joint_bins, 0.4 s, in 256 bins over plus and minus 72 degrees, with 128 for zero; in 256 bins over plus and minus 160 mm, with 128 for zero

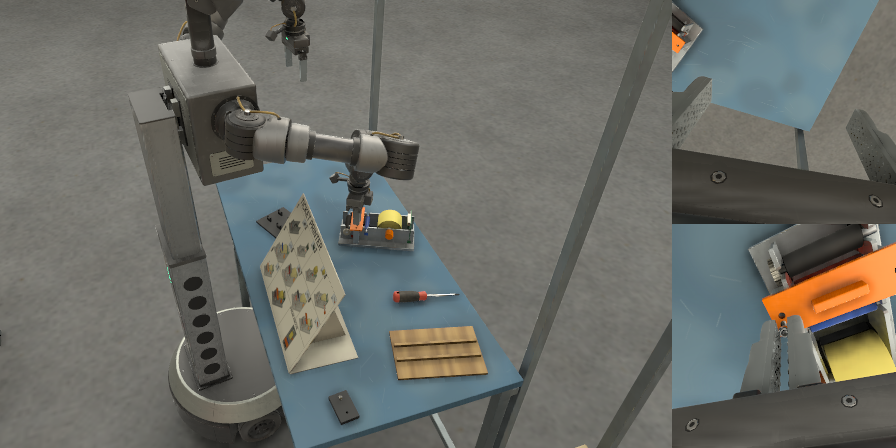R joints 82 31 -111 116 -69 -17 -145, 415 -210 959, 0 1 -100, 67 74 0, 8. L joints 135 24 -96 130 -71 39 -159, 361 140 1333, 0 0 -100, 0 100 0, 110. Torso joints 903. Base. Camera -248 -1452 2124, 33 69 -64, 91 -42 0

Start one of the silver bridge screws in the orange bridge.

126 128 128 126 129 126 127 0 128 128 128 128 128 128 128 255 128 128 128 128
